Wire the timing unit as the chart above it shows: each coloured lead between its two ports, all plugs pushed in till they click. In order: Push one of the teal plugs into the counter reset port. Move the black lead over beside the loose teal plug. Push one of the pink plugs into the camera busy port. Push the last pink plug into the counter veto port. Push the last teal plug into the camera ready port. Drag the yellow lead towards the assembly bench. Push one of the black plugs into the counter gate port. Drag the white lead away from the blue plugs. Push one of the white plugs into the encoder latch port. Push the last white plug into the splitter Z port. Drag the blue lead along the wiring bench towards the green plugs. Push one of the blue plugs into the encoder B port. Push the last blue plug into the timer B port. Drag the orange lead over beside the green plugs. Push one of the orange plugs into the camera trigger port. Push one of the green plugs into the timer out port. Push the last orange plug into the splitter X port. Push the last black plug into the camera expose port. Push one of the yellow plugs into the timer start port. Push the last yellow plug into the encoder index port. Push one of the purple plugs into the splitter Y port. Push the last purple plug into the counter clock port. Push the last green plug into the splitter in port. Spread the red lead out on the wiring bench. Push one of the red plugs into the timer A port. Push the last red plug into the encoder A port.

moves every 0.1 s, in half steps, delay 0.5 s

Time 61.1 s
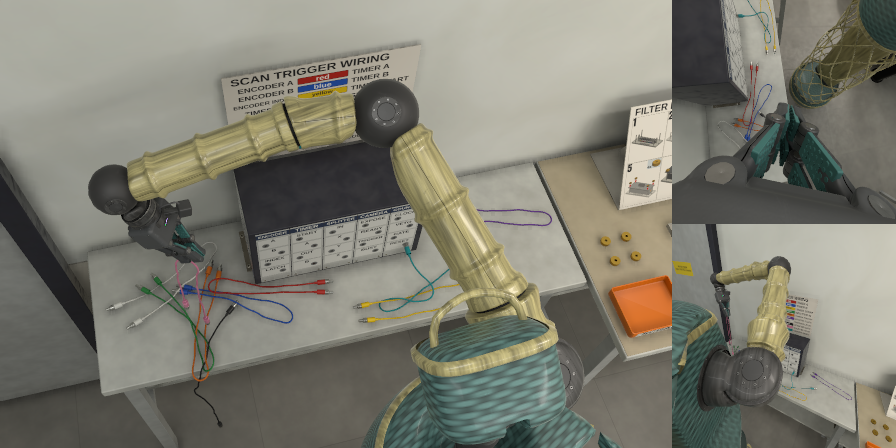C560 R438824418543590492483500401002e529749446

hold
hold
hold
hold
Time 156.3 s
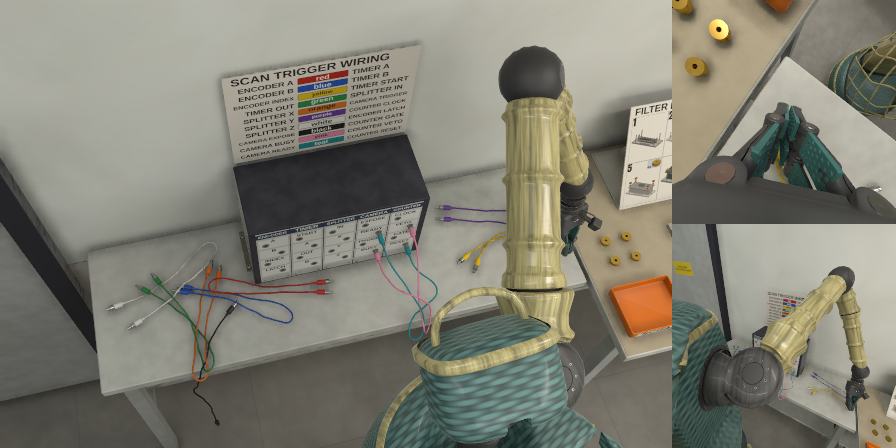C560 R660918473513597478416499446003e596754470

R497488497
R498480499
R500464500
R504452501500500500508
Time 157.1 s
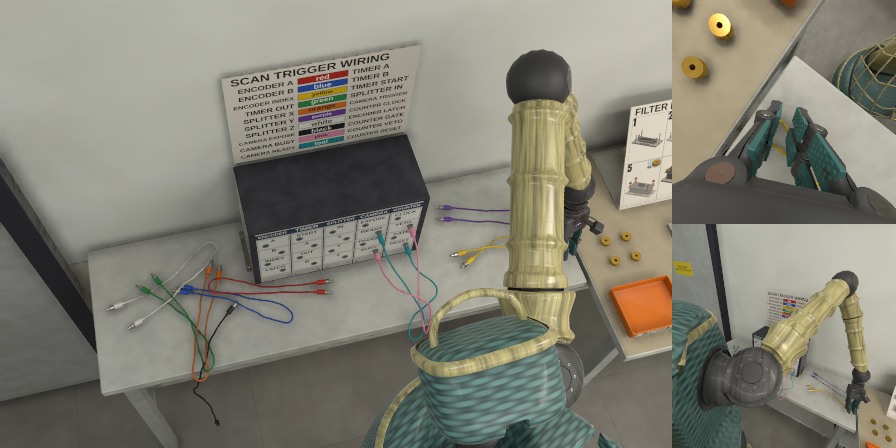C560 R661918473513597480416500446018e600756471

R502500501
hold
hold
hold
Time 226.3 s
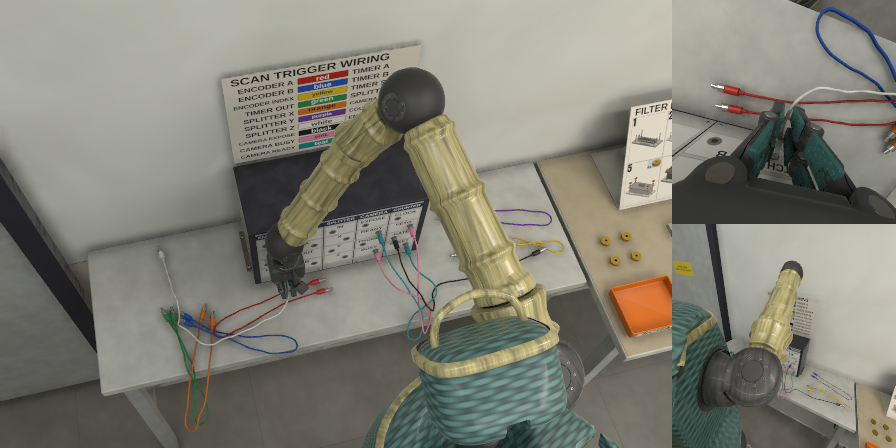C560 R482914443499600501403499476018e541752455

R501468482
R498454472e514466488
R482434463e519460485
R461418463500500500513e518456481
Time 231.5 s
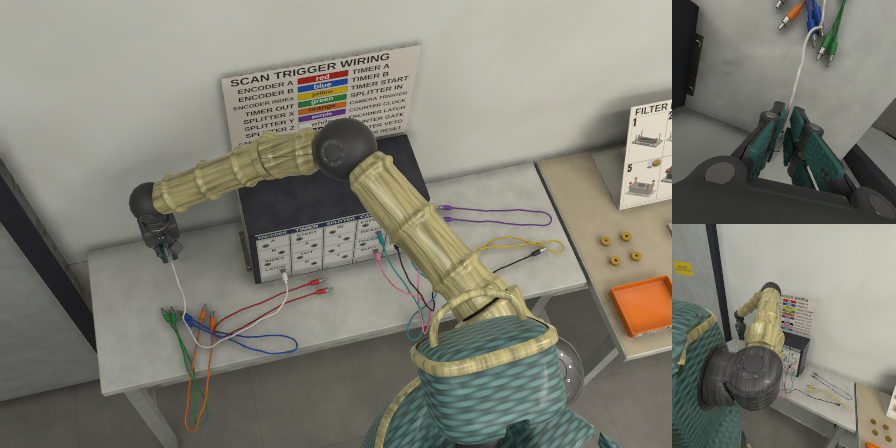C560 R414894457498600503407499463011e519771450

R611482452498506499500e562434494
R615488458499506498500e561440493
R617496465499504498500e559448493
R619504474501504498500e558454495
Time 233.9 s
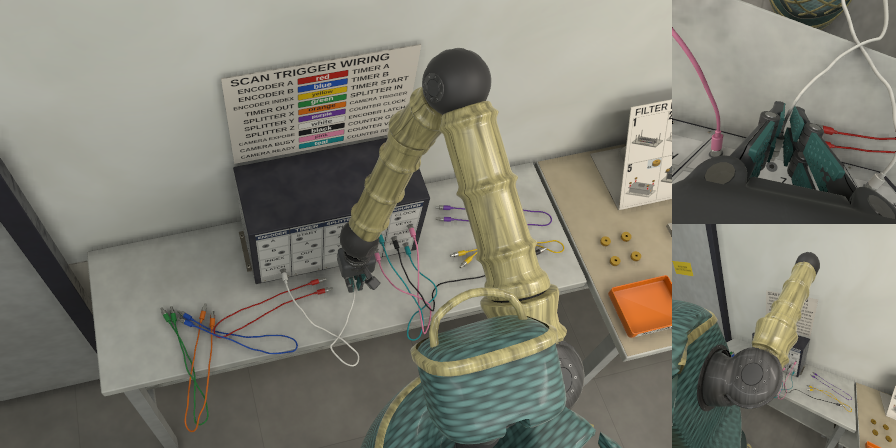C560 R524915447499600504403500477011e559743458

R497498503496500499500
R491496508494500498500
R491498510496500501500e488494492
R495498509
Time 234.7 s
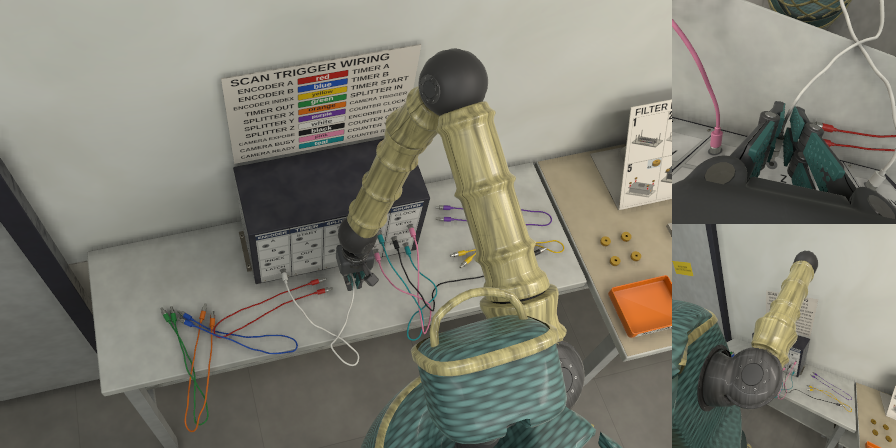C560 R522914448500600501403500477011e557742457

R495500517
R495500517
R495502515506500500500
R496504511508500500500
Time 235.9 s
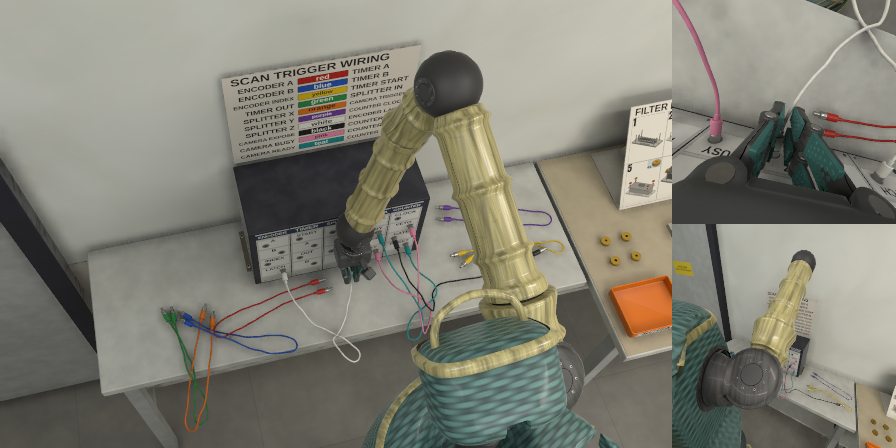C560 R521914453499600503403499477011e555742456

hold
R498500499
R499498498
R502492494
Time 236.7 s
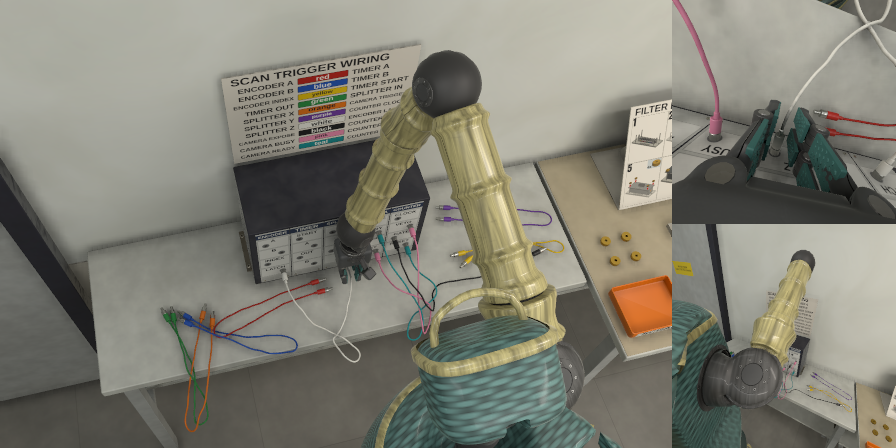C560 R521914453498600504403499477022e554742455

R482416449499494498513e545438468
R467418450495476496500e573464495
R455430455490456497500e587496522
R447444461487444494500e572520537
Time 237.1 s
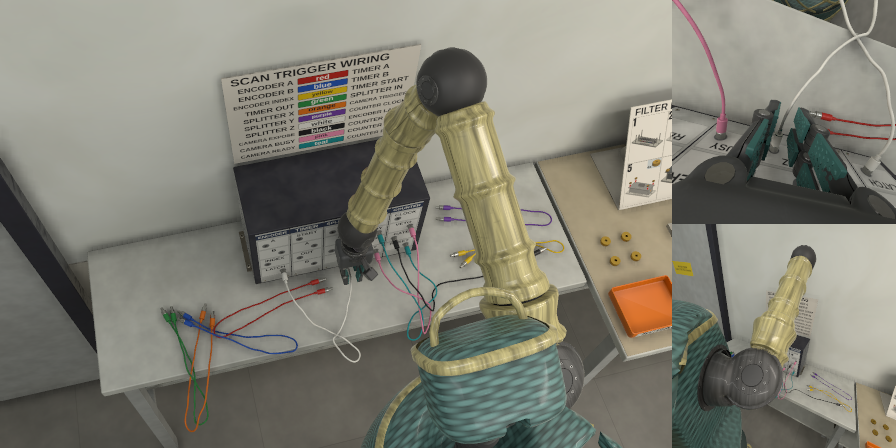C560 R522908449498600504403499477022e556735452

R440456463486436492500e540536539
R432472462488432490500e502546536
R430488462488430490500
R430506462489430488500
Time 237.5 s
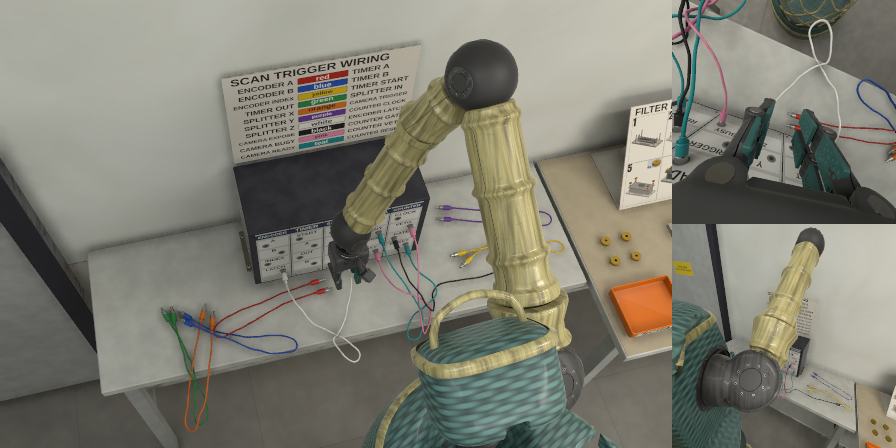C560 R517892439499600502407500464034e565726448

R431522464491430487500e416554514
R433542465493430488500e400562507
R433562465496432486500e382568495
R439582467499446489500e382572489
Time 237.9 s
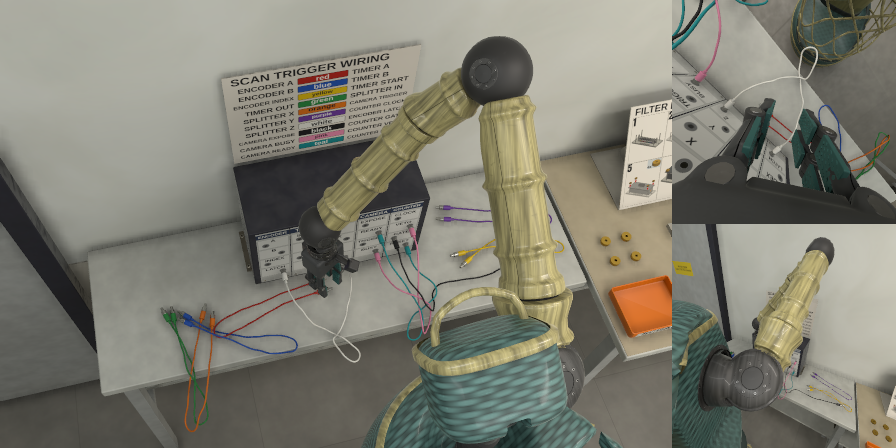C560 R503883431507600495435501424034e573732455

R453598475499472496500e401574489
R473592486500490500500e429566493
R490572493e458550500
R499544498
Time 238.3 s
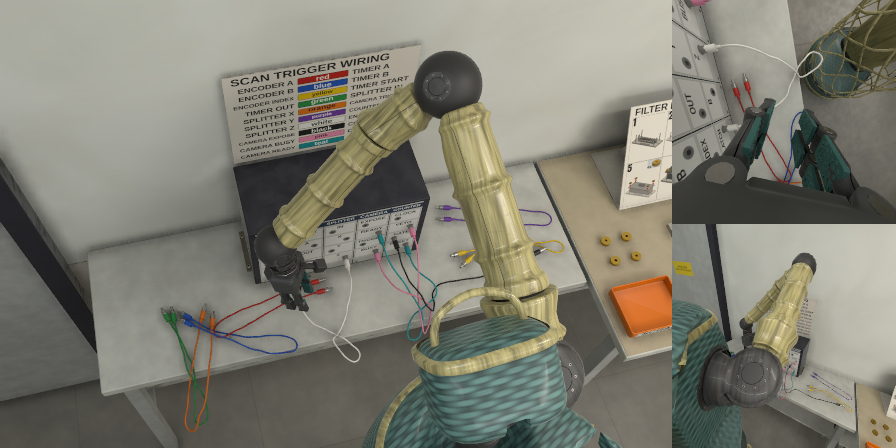C560 R487892422522598498490500401035e548748457

R500520500
hold
R500500500
hold
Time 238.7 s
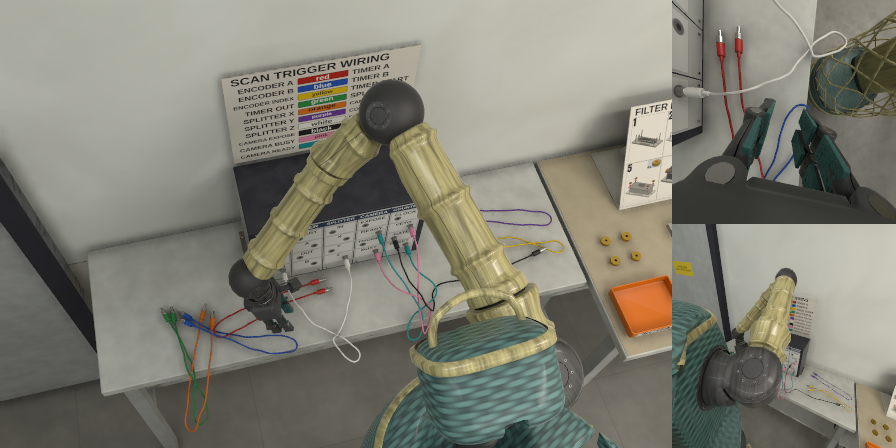C560 R480910419525597500504500400035e533760455

hold
hold
R502518492500502500484
R506536487500506500500
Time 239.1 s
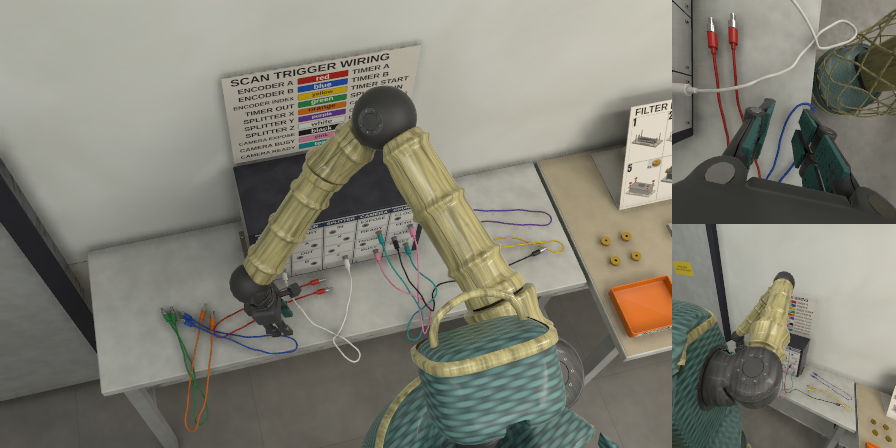C560 R479914419524597501503500400035e530764455

R503540490e482528499
R499534498e487526502
R502526501e489520501
R502518499e494512500
R501510498e498508501
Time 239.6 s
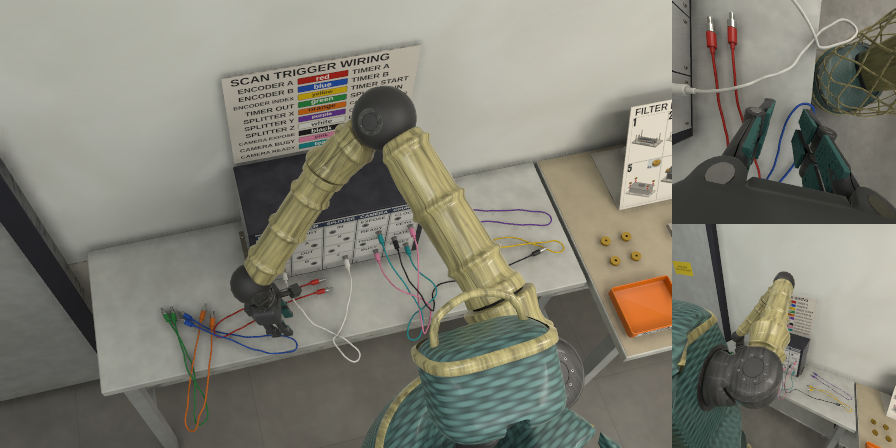C560 R480915418524597500502500400034e529765455

R498504499500500500482
R498504499500500500500
hold
hold
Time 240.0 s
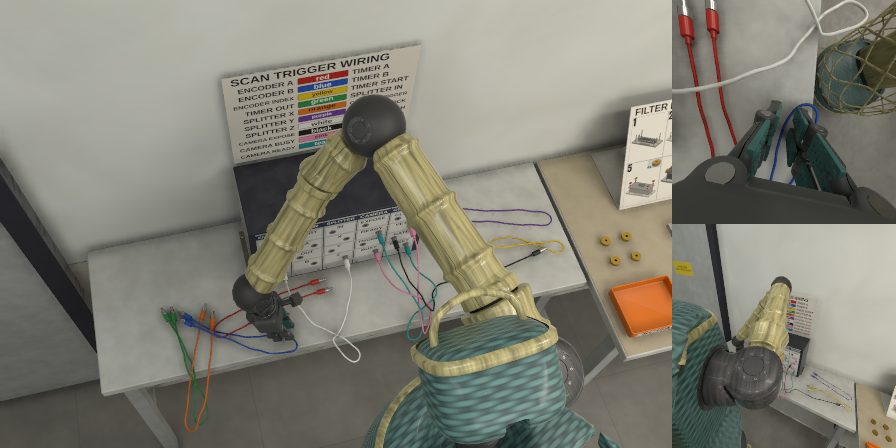C560 R480924417524597500500500400018e526771455

R500500500
R500494500
R500482500
R498464501
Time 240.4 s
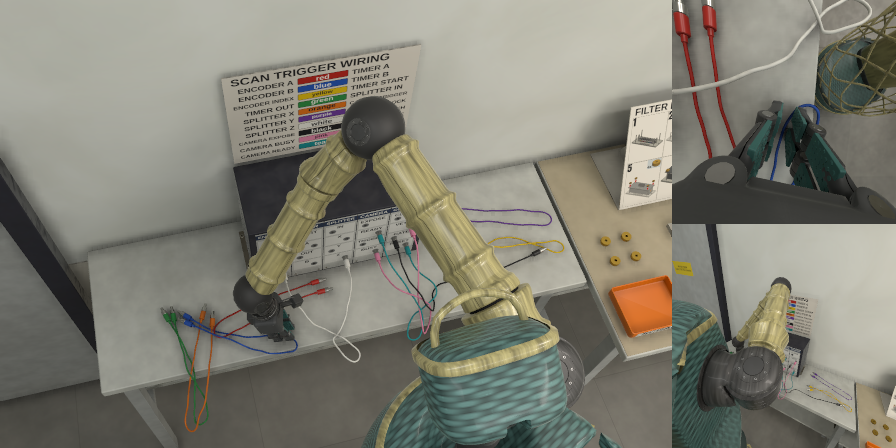C560 R480925417524597500500500400003e525772455

R493448504e523466501
R476428516e530460503
R458410527e535456502
R443404537e529460501
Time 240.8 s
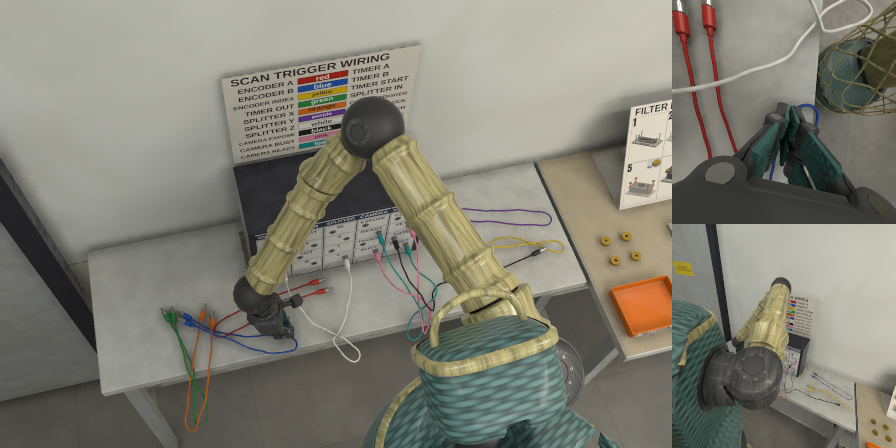C560 R480924417524597500500500400003e526771455

R435406543e521468498
R427410547e511474493
R425414548e505480491
R423414548e499486491
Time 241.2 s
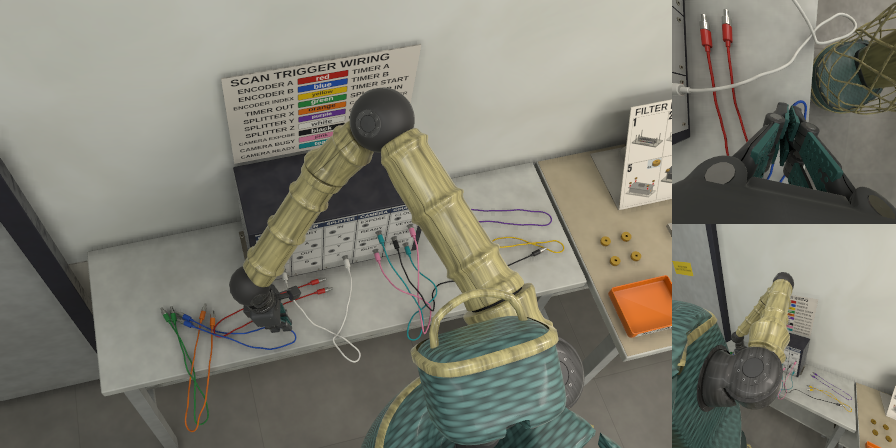C560 R476910420524597500500500400003e532761455

R424414550e493486489
R429410547e490486486
R433404542e490484484
R441398536e491478481
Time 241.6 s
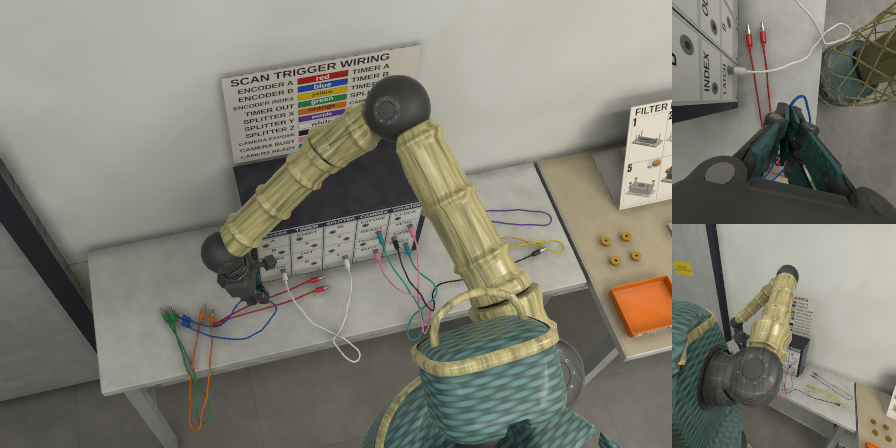C560 R462889429524597500500500400002e536755454

R451392531e494472479
R463386524e500466479
R472382517e506462479
R482382511e509460478
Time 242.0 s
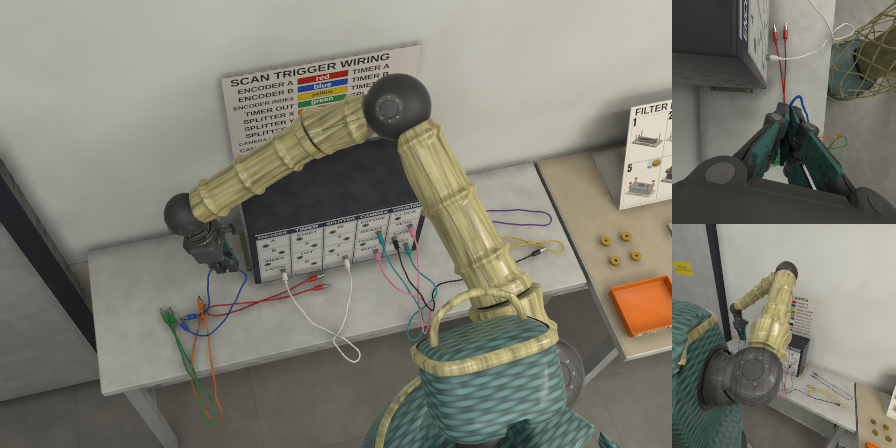C560 R448872438524597500500499400002e535753452

R489388507e511460478
R495412503e510468482
R498440499e506478487
R498468501e502490494
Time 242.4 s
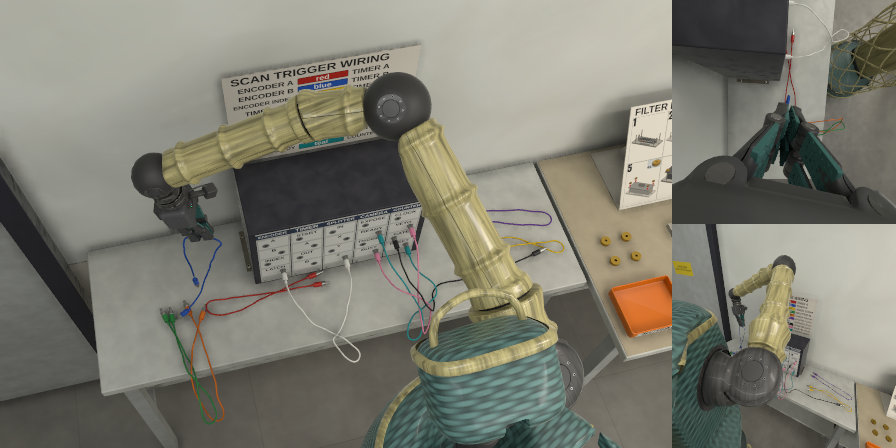C560 R436845446524597500500500400002e535745447

hold
R500502500
hold
hold
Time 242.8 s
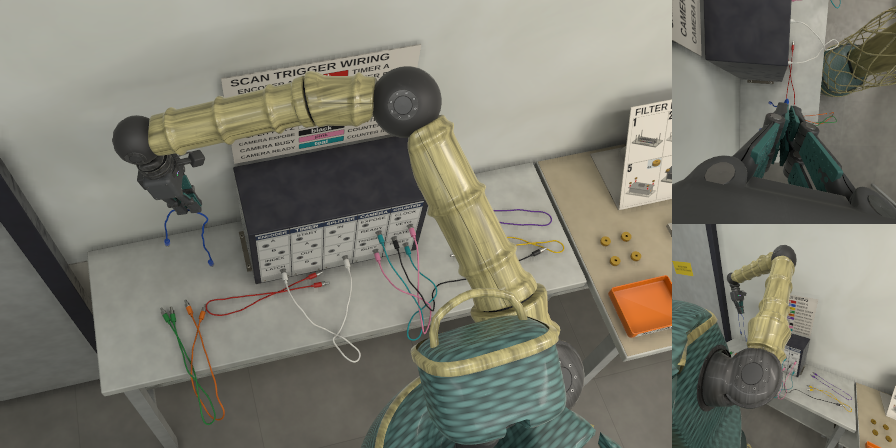C560 R434823447524597500501500400002e537737443

hold
hold
hold
hold
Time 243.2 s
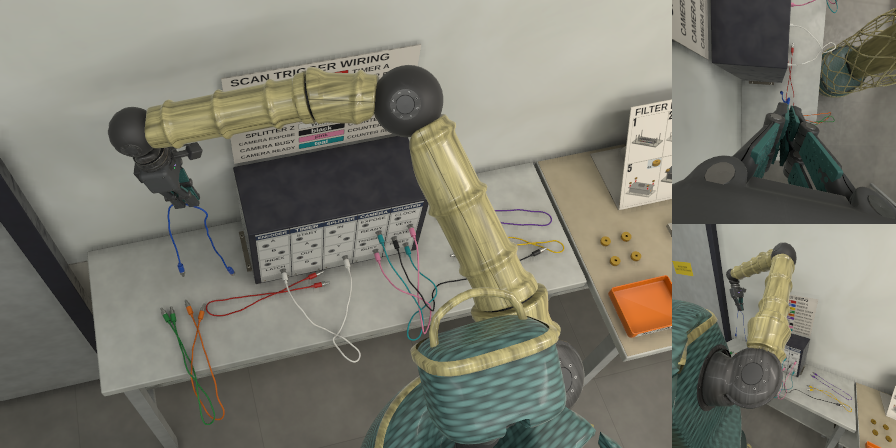C560 R434820447524597500501500400002e537737443

hold
hold
hold
hold
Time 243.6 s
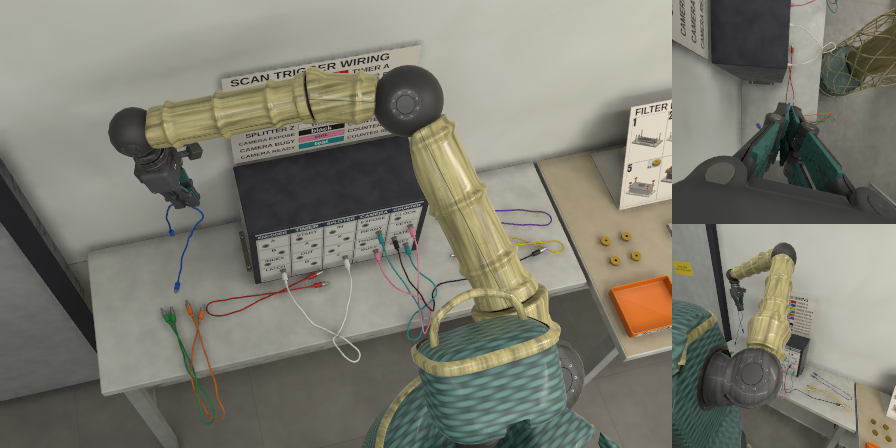C560 R434820447524597500501500400002e537737443

hold
hold
hold
hold
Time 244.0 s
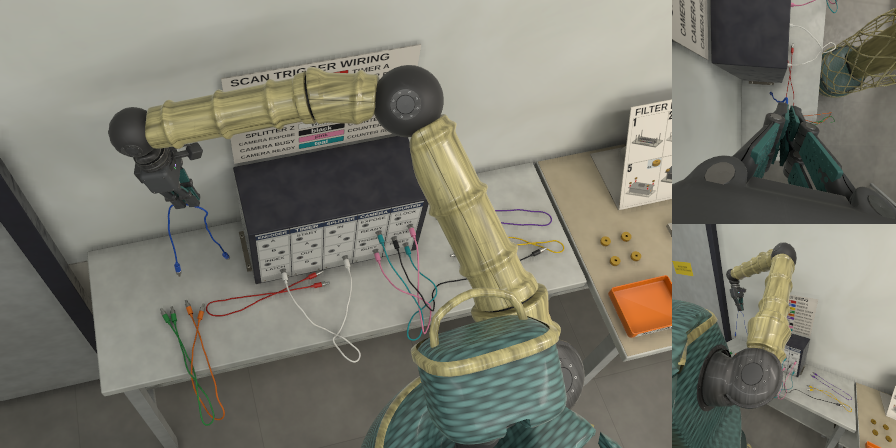C560 R434820447524597500501500400002e537737443

hold
hold
hold
hold
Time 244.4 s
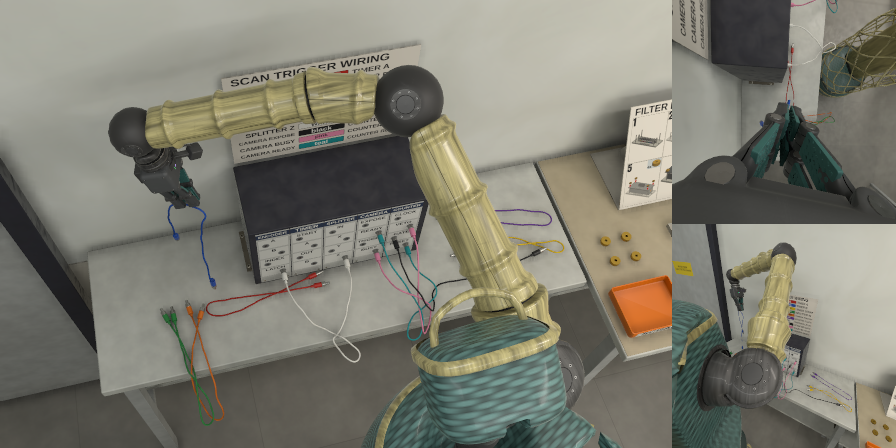C560 R434820447524597500501500400002e537737443

hold
hold
hold
hold
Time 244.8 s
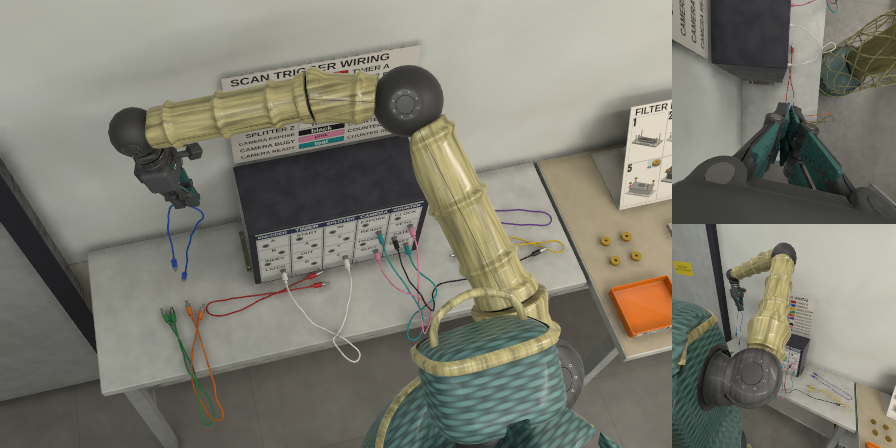C560 R434820447524597500501500400002e537737443

hold
hold
hold
hold
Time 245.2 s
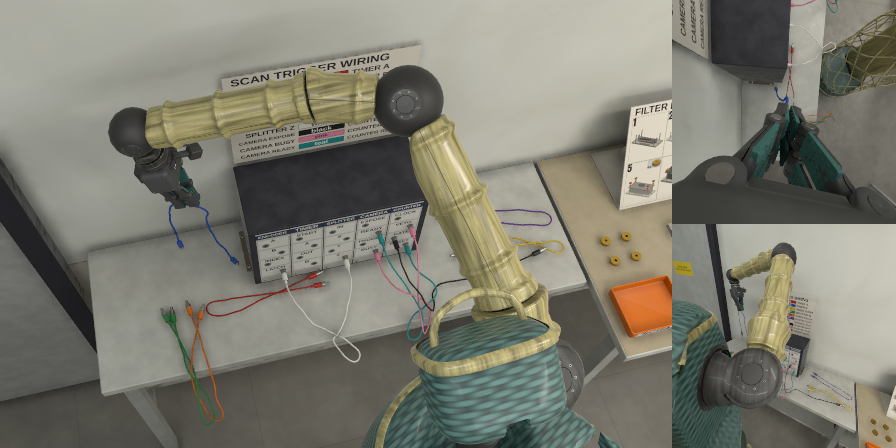C560 R434820447524597500501500400002e537737443

hold
hold
hold
hold
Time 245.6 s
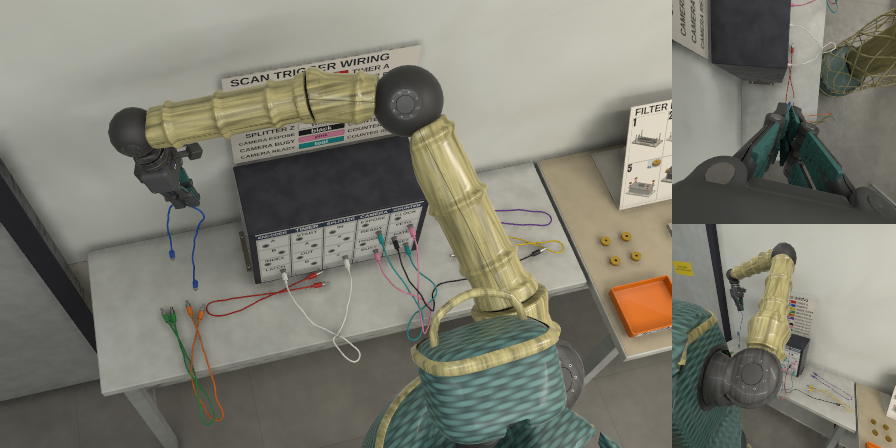C560 R434820447524597500501500400002e537737443

hold
hold
hold
hold
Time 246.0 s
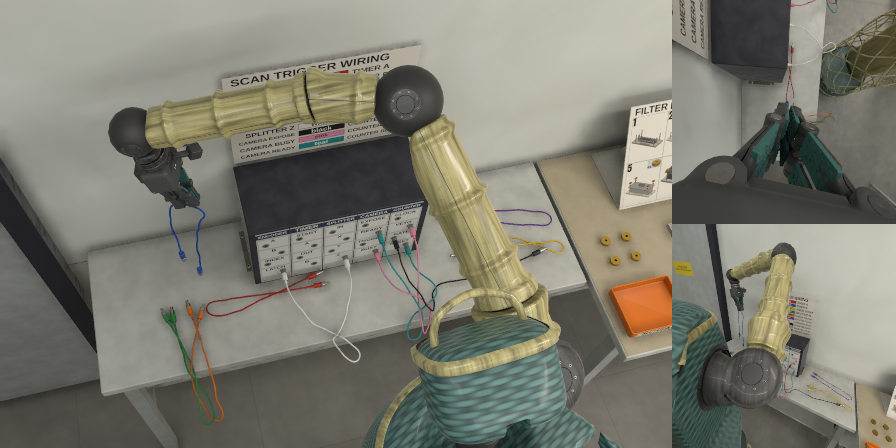C560 R434820447524597500501500400002e537737443

hold
hold
hold
hold
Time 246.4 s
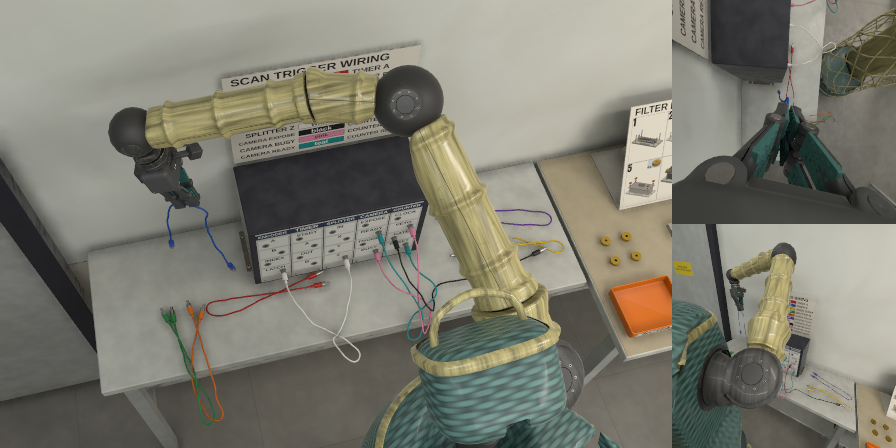C560 R434820447524597500501500400002e537737443

hold
hold
hold
hold
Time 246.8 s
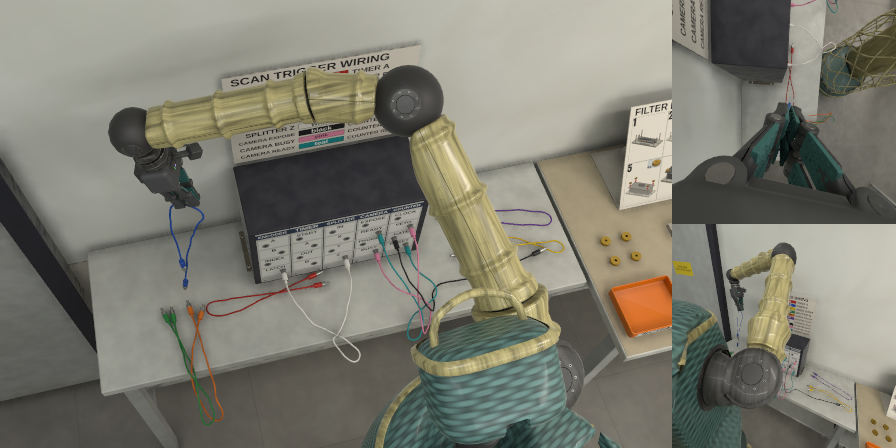C560 R434820447524597500501500400002e537737443

hold
hold
hold
hold
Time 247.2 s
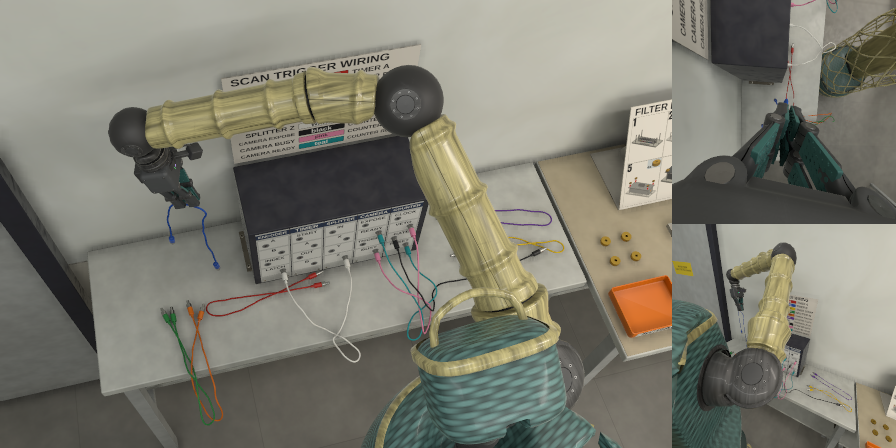C560 R434820447524597500501500400002e537737443

hold
hold
hold
hold
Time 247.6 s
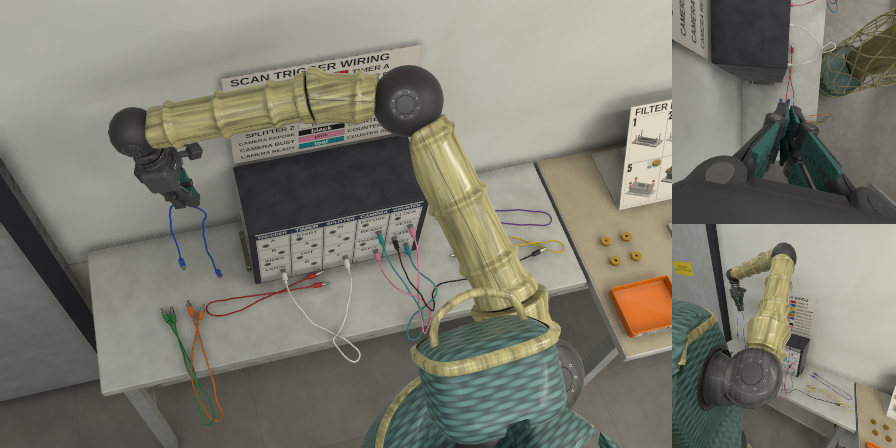C560 R434820447524597500501500400002e537737443

hold
hold
hold
hold
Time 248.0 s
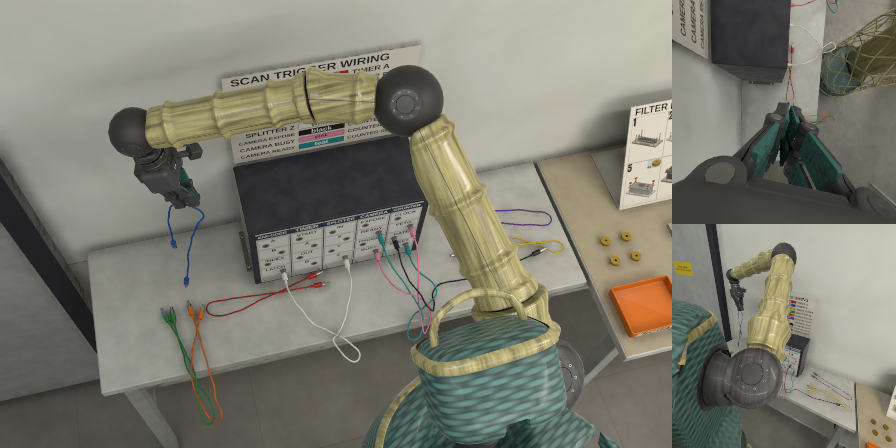C560 R434820447524597500501500400002e537737443

hold
hold
hold
hold
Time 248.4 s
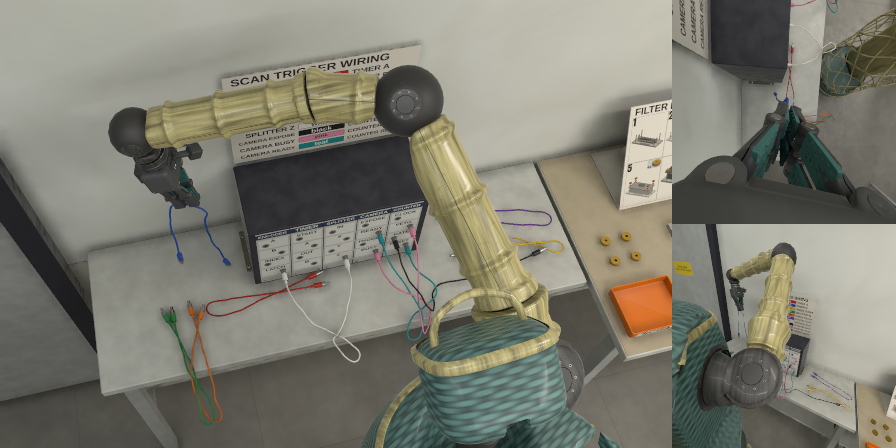C560 R434820447524597500501500400002e537737443

hold
hold
hold
hold
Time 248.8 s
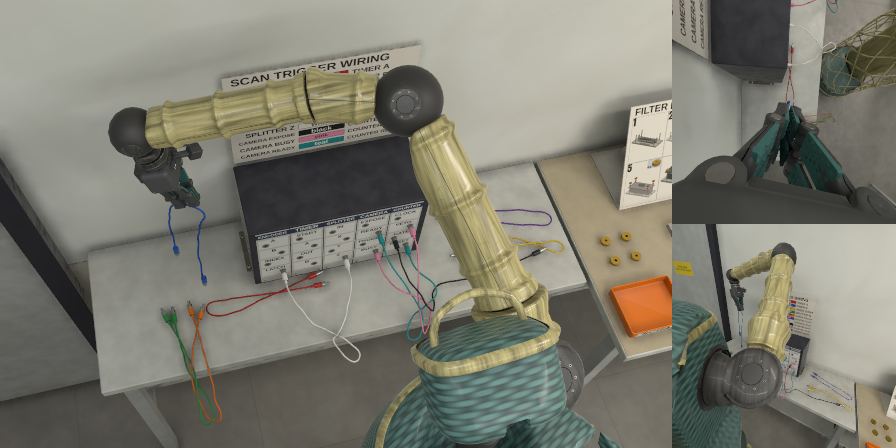C560 R434820447524597500501500400002e537737443

hold
hold
hold
hold
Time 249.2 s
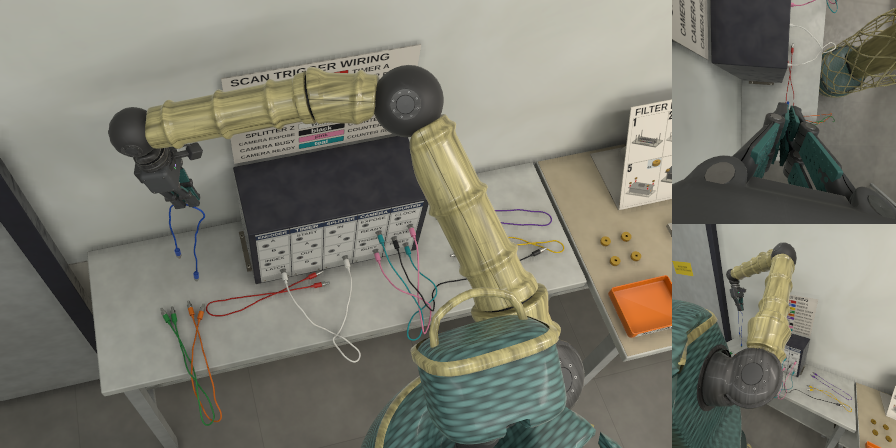C560 R434820447524597500501500400002e537737443

hold
hold
hold
hold
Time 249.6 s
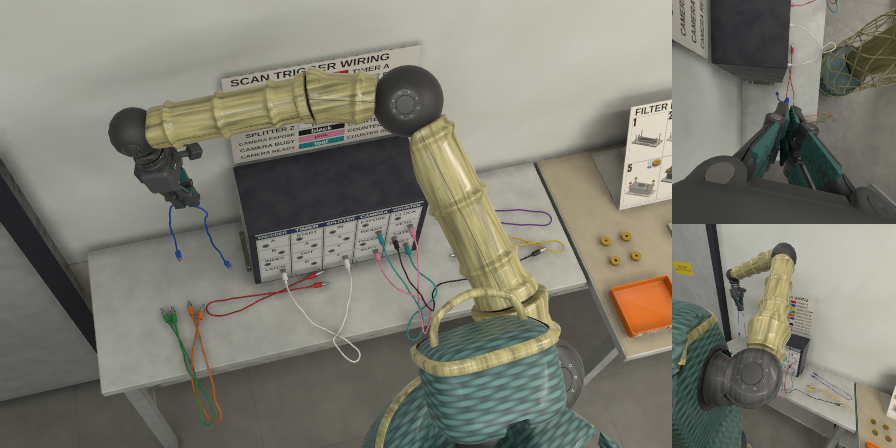C560 R434820447524597500501500400002e537737443

hold
hold
hold
hold
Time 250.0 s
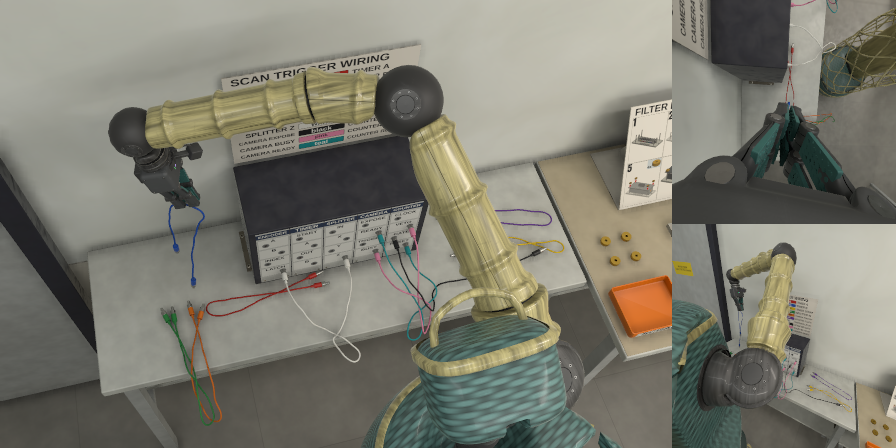C560 R434820447524597500501500400002e537737443

hold
hold
hold
hold
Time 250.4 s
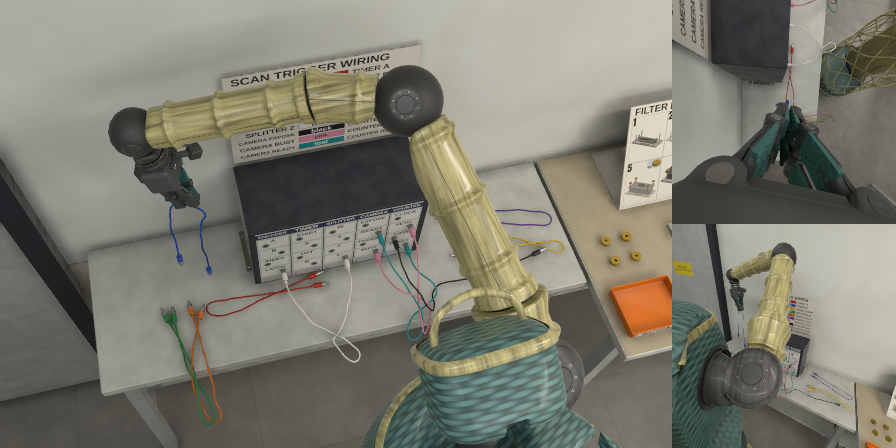C560 R434820447524597500501500400002e537737443

hold
hold
hold
hold
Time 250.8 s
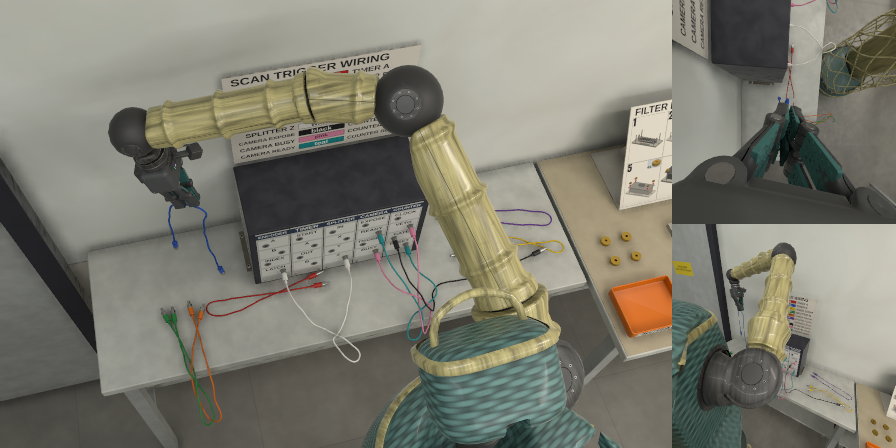C560 R434820447524597500501500400002e537737443

hold
hold
hold
hold
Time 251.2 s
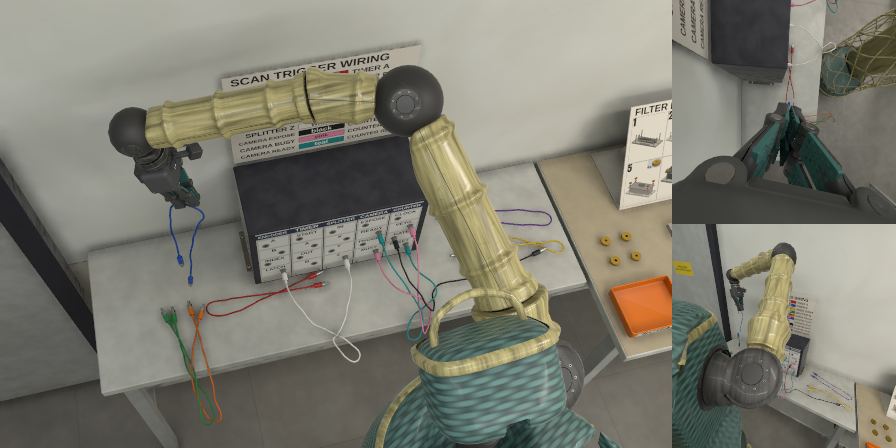C560 R434820447524597500501500400002e537737443

hold
hold
hold
hold
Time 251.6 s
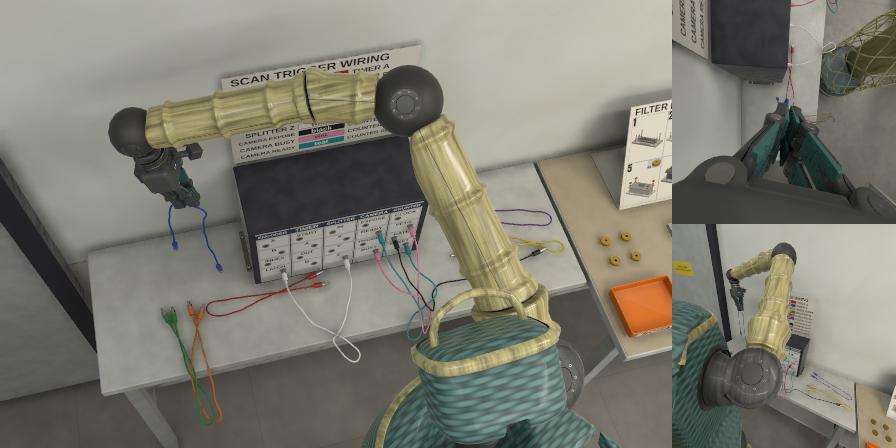C560 R434820447524597500501500400002e537737443

hold
hold
hold
hold
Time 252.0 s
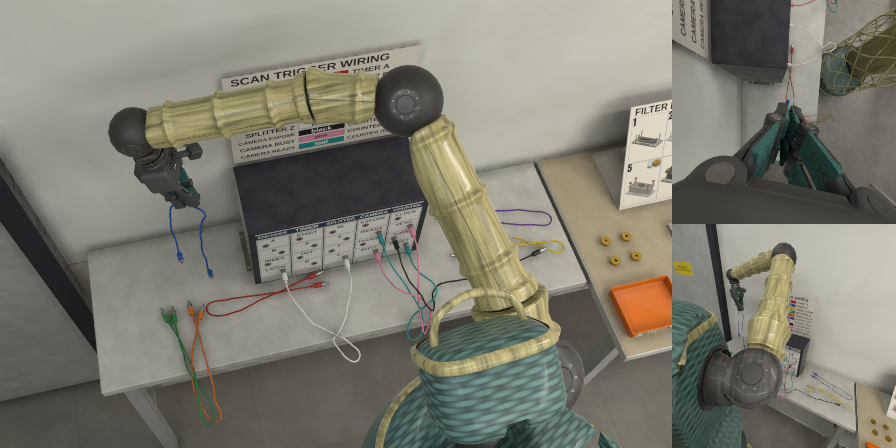C560 R434820447524597500501500400002e537737443

hold
hold
hold
hold
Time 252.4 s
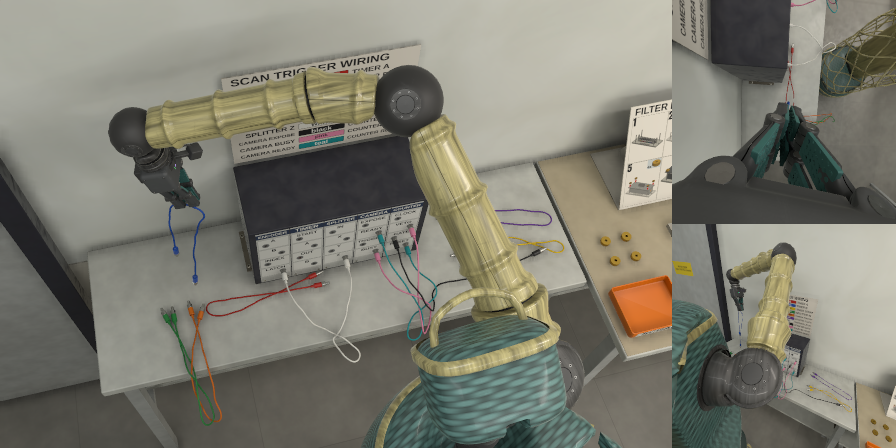C560 R434820447524597500501500400002e537737443

hold
hold
hold
hold
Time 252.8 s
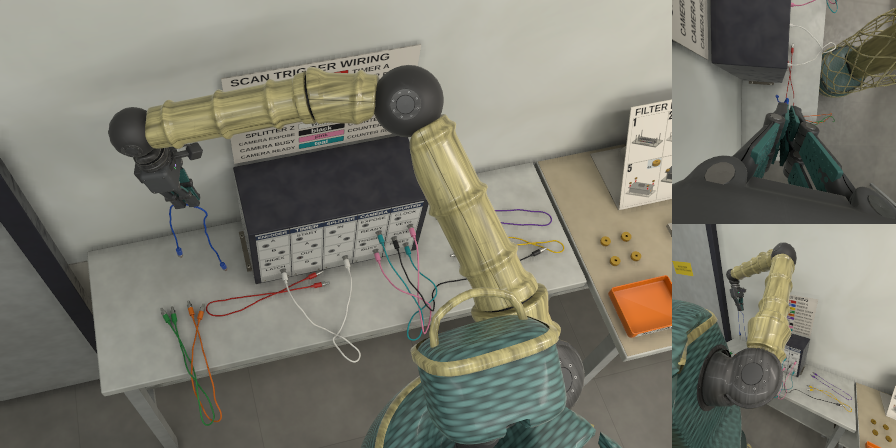C560 R434820447524597500501500400002e537737443

hold
hold
hold
hold
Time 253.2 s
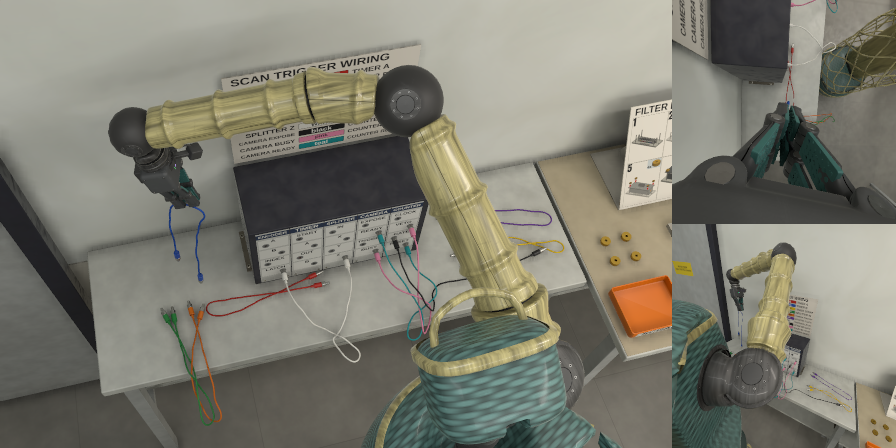C560 R434820447524597500501500400002e537737443

hold
hold
R505506512500516500500
R509514524500530500500
